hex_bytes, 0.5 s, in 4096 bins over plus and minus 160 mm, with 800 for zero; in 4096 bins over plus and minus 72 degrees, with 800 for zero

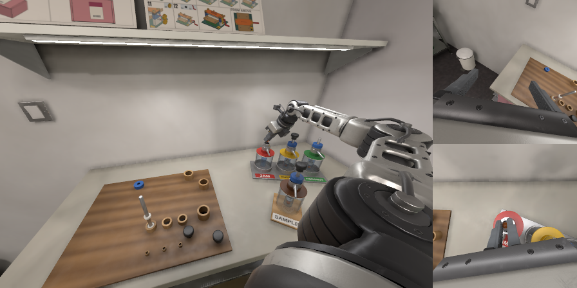R 258 323 647, -25 85 46, 88 0 48, 11. L -470 201 2, -49 54 68, 81 -1 59, 110. Base. Head -48 29. Camera 1369, 0 48 88, 100 0 0

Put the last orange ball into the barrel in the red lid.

7DD7FD82F800800800BA2800800800800800800000800800800800800
